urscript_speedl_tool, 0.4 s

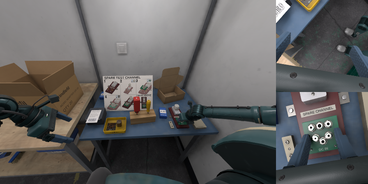R 326 568 425, 0 91 42, 100 -2 5, 44. L -306 370 232, 38 89 24, 53 0 -85, 110. Camera 1412, 0 59 81, 100 0 0

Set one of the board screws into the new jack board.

speedl(in_tool([0.006, -0.012, -0.075, 0.05, -0.07, -0.20]), a=5) # right
rq_move(213) # right
speedl(in_tool([0.000, 0.000, 0.000, 0.00, 0.00, 0.00]), a=5) # left
rq_move(0) # left
